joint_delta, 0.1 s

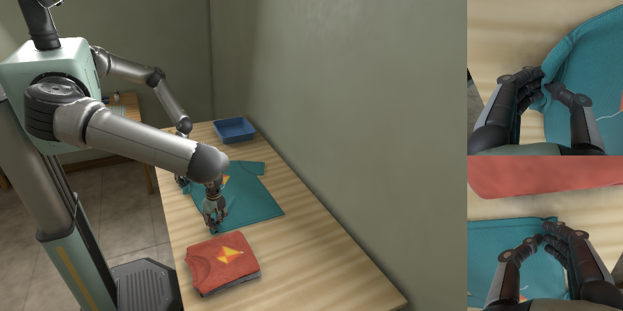R joints 71 30 -116 91 -55 -17 -30, 449 -165 42, 0 0 -100, -100 0 0, 0, tips 0 -12 146, 23 5 146, 0 4 146, -23 5 146. L joints 63 32 -112 96 -54 -26 -30, 394 158 17, 1 -1 -100, 100 0 1, 2, tips 0 7 142, 23 -7 144, 0 -12 145, -23 -7 145. Torso joints 916. Base. Camera 258 -895 897, 29 77 -57, 94 -35 0

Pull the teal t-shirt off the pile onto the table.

R499499500500500499500503t500502500i500504500m500506500r500505500 L497499498496505498497498t500495498i500501500m500506499r500501500 B500500500
